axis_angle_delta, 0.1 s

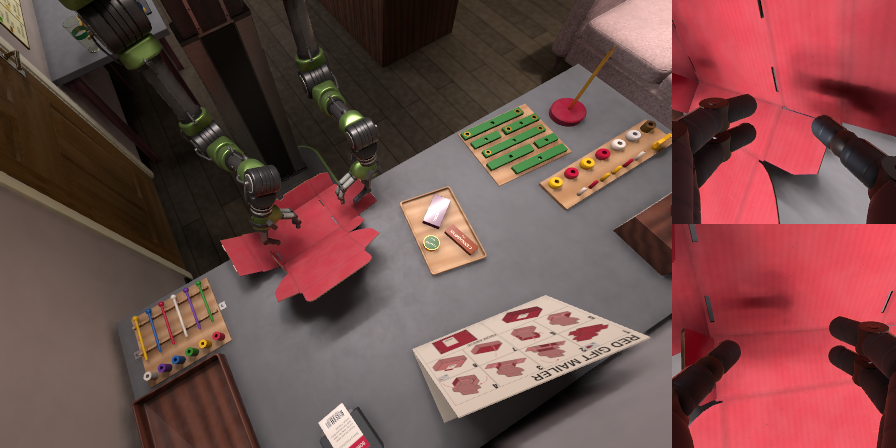R 554 -129 877, 14 22 -97, -21 96 19, 64, tips 0 -41 146, 12 40 147, -12 40 147. L 546 105 852, 16 -64 -75, 20 77 -61, 39, tips 0 29 145, 12 -28 147, -12 -28 147. Base. Camera 1036 -100 1813, -41 11 -91, 49 86 -11

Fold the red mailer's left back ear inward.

right position: 1.3 0.9 -4.7; rotation: -1.00 0.07 0.00 9.1; gripper: 6.4; thumb: 0.0 0.0 0.0; index: 0.0 0.0 0.0; middle: 0.0 0.0 0.0
left position: 2.8 2.3 -1.2; rotation: -1.00 -0.04 0.05 10.2; gripper: 4.0; thumb: 0.0 0.1 0.0; index: 0.0 0.0 0.0
base: 0.0 0.0 0.0
